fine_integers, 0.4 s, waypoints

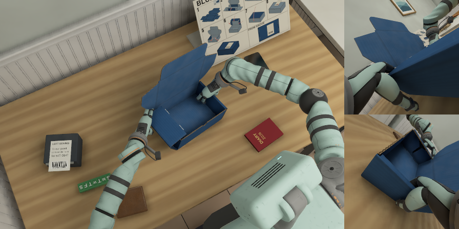R 594 -132 21, 11 6 -99, 2 100 6, 4, tips 10 35 103, 20 50 105, 4 54 104. L 584 110 92, 34 -42 -84, -71 47 -52, 76, tips 13 4 104, 10 -87 103, 1 -82 105. Base. Camera 80 271 1323, 37 -18 -91, -47 -88 -2
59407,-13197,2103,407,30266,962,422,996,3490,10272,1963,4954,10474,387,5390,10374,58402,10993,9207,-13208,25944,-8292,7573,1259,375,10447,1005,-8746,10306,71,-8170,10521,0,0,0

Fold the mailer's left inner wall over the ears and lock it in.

59361,-13436,1941,376,30303,1033,0,1714,6264,8724,1640,3007,9537,387,4585,10056,58821,10847,8688,-12069,27444,-7003,7945,1258,677,10447,2347,-8457,10582,374,-8609,10532,-6,-3,-1
